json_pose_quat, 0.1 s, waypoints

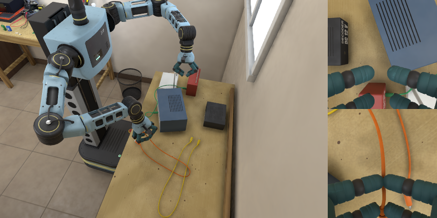R 445 -266 76, 29 -1 -96, -58 -80 -17, 0, tips 19 -6 110, 19 8 110, -19 9 109, -19 -10 109. L 544 71 208, 12 -33 -94, -99 -3 -12, 12, tips 18 12 109, 19 -16 110, -19 -17 109, -19 16 109. Base. Camera 654 -775 946, -16 62 -77, 96 28 2
{"right": {"position": [0.445, -0.266, 0.076], "rotation": [0.043, -0.938, 0.314, -0.139], "gripper": 0.000, "thumb": [0.019, -0.006, 0.110], "index": [0.019, 0.008, 0.110], "middle": [-0.019, 0.009, 0.109], "ring": [-0.019, -0.010, 0.109]}, "left": {"position": [0.544, 0.071, 0.208], "rotation": [0.075, 0.699, -0.693, 0.159], "gripper": 0.012, "thumb": [0.018, 0.012, 0.109], "index": [0.019, -0.016, 0.110], "middle": [-0.019, -0.017, 0.109], "ring": [-0.019, 0.016, 0.109]}, "base": [0.000, 0.000, 0.000]}

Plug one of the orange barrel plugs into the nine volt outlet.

{"right": {"position": [0.435, -0.259, 0.075], "rotation": [0.069, -0.894, 0.419, -0.143], "thumb": [0.019, -0.003, 0.107], "index": [0.019, 0.004, 0.108], "middle": [-0.019, 0.006, 0.107], "ring": [-0.019, -0.008, 0.108]}, "left": {"position": [0.544, 0.071, 0.209], "rotation": [0.078, 0.699, -0.694, 0.153], "gripper": 0.002, "thumb": [0.018, 0.007, 0.109], "index": [0.019, -0.010, 0.110], "middle": [-0.019, -0.012, 0.109], "ring": [-0.019, 0.011, 0.109]}}
